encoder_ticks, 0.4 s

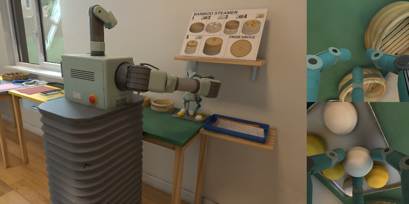R joints 78 38 -80 86 -139 105 74, 589 -231 45, 14 0 -99, -51 86 -7, 43, tips 0 -30 146, 25 14 146, -26 14 146. L joints 91 41 -90 115 -138 104 98, 509 173 109, 27 0 -96, 54 82 16, 25, tips 0 20 147, 18 -10 146, -18 -10 146. Torso joints 290. Base. Camera -643 -717 484, 81 51 -28, 54 -84 3
2935,2475,1143,3029,464,3245,2886,43,0,-30,146,25,14,146,-26,14,146,3079,2512,1025,3362,481,3232,3164,25,0,20,147,18,-10,146,-18,-10,146,290,0,0,2048

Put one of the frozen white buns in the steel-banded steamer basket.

2983,2452,1095,3184,382,3260,2906,28,0,-26,146,20,12,145,-20,12,144,3079,2512,1025,3361,481,3232,3164,25,0,21,146,18,-10,146,-18,-10,146,290,0,0,2048
